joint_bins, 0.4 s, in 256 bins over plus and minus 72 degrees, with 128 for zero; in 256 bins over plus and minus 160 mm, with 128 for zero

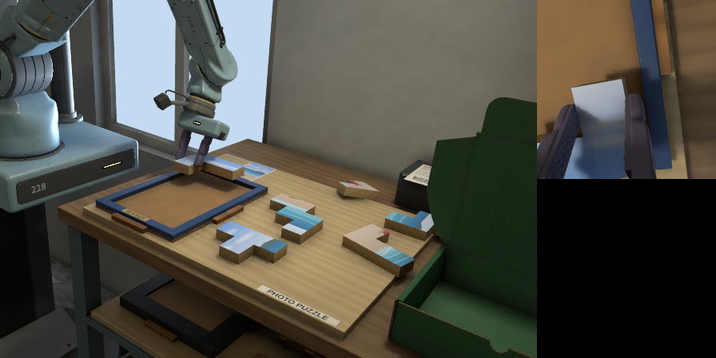R joints -9 41 40 128 -74 69 -19, 367 165 75, 2 -47 -88, -100 -3 0, 38. Torso joints 513. Base. Camera 1070 -578 456, -51 77 -38, 82 57 8

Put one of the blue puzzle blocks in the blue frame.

127 129 128 129 129 126 133 2 128 128 128 128
